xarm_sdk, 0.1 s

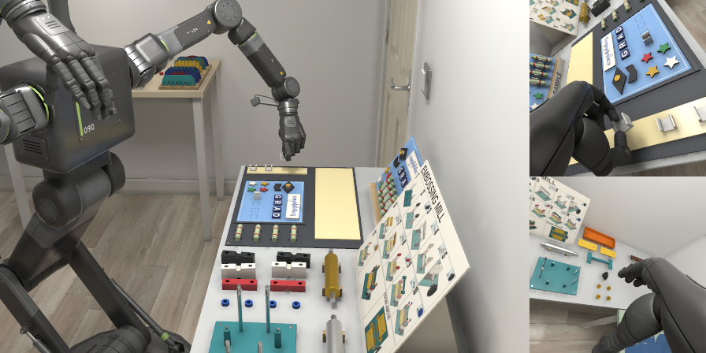R 425 -407 527, -1 0 -100, 100 0 -1, 96, tips 15 -12 123, 21 106 124, 4 106 125, -13 107 122, -28 104 102. L 350 508 40, 0 0 -100, -58 82 0, 6, tips 18 -32 107, 18 -60 108, 6 -45 63, -10 -42 56, -22 -41 51. Base. Camera 1080 -1048 818, -42 80 -44, 89 45 -2
right.set_servo_cartesian([425.3, -406.5, 526.6, -179.7, 0.0, 90.1])
right.set_gripper_position(850)
right.move_thumb(15.0, -12.0, 123.1)
right.move_index(21.1, 105.6, 124.2)
right.move_middle(4.0, 106.3, 125.3)
right.move_ring(-12.5, 106.7, 121.6)
right.move_little(-28.1, 104.4, 102.2)
left.set_servo_cartesian([350.5, 507.5, 40.4, 180.0, -0.1, -144.8])
left.set_gripper_position(53)
left.move_thumb(18.0, -31.6, 106.7)
left.move_index(18.0, -60.0, 108.3)
left.move_middle(6.5, -45.2, 62.7)
left.move_ring(-10.5, -42.5, 56.0)
left.move_little(-22.2, -41.5, 50.9)
base.move(0.0, 0.0, 0.0)

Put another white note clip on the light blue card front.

right.set_servo_cartesian([425.0, -406.5, 526.7, -179.7, 0.0, 90.1])
left.set_servo_cartesian([345.8, 492.9, 41.6, 179.9, -0.6, -134.3])
left.set_gripper_position(0)
left.move_thumb(18.4, -36.5, 103.8)
left.move_index(20.2, -51.8, 104.6)
left.move_middle(6.5, -45.2, 62.6)
left.move_ring(-10.7, -42.7, 55.8)
left.move_little(-21.8, -41.5, 50.7)
base.move(-0.1, 0.0, 0.0)
